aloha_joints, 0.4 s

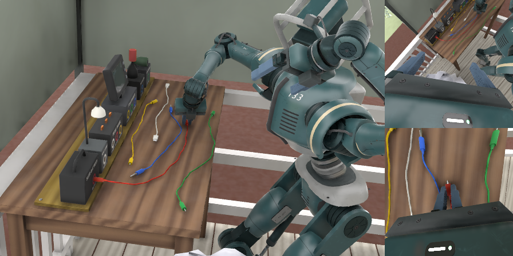R joints 87 80 -106 133 -118 103 151, 298 -408 842, -5 -50 -87, -99 12 -1, 11. L joints 21 115 27 98 -25 88 -58, 308 297 1301, 38 -63 -67, -91 -13 -39, 110. Torso joints 328. Base. Camera 812 1298 1747, -27 -85 -46, -96 26 7
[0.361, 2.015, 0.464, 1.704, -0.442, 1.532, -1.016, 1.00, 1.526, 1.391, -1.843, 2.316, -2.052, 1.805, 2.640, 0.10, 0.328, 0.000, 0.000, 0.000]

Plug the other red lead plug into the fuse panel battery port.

[0.367, 2.005, 0.458, 1.716, -0.449, 1.527, -1.014, 1.00, 1.640, 1.324, -1.755, 2.391, -1.964, 1.905, 2.506, 0.00, 0.331, 0.000, 0.000, 0.000]
